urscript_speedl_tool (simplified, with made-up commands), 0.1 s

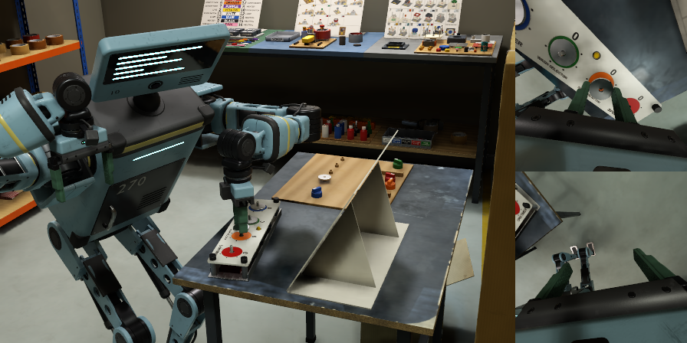R -387 512 1224, -1 100 0, -67 -1 -74, 109. L -70 699 1396, 0 100 0, 27 0 -96, 40. Base. Camera 776, -1 37 93, 100 4 0

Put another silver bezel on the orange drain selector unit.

right: speedl(in_tool([0.000, 0.000, 0.000, 0.00, 0.00, 0.00]), a=5)
right: rq_move(2)
left: speedl(in_tool([0.003, 0.000, 0.029, 0.00, 0.00, 0.00]), a=5)
left: rq_move(185)
set_base([0.000, 0.000, 0.00])
